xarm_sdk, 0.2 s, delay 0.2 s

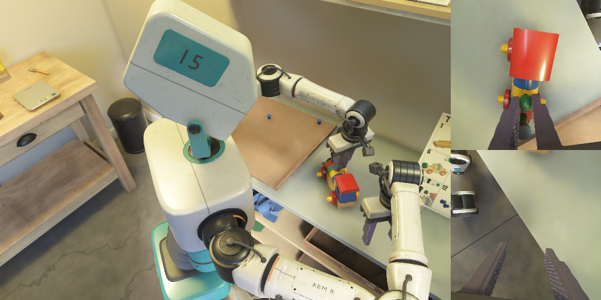R 449 -234 130, 0 0 -100, 98 -22 0, 60. L 505 47 111, -1 18 -98, -100 -4 0, 19. Base. Camera -5 -581 987, 15 69 -70, 94 -32 -12
right.set_servo_cartesian([449.0, -234.2, 130.4, 180.0, 0.2, 77.4])
right.set_gripper_position(399)
left.set_servo_cartesian([505.4, 47.1, 110.7, 179.8, 10.4, -87.5])
left.set_gripper_position(126)
base.move(0.0, 0.0, 0.0)

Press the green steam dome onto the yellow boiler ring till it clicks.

right.set_servo_cartesian([449.0, -234.1, 130.4, 180.0, 0.2, 77.4])
left.set_servo_cartesian([505.3, 47.0, 101.3, 179.9, 10.4, -87.4])
left.set_gripper_position(7)
